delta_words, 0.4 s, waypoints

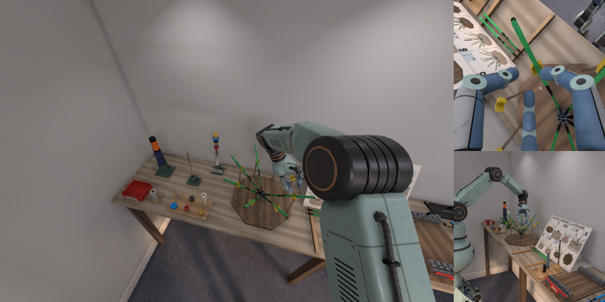R 282 545 384, 49 81 -32, -86 51 -5, 34, tips 0 -25 147, 22 13 147, -22 12 146. Base. Camera 740, 0 67 75, 100 0 0

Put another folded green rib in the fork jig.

R right 80 up 51 near 20 tipaway 4 ccw 4 tipleft 10 open 1i500500500m500500500 B500500500
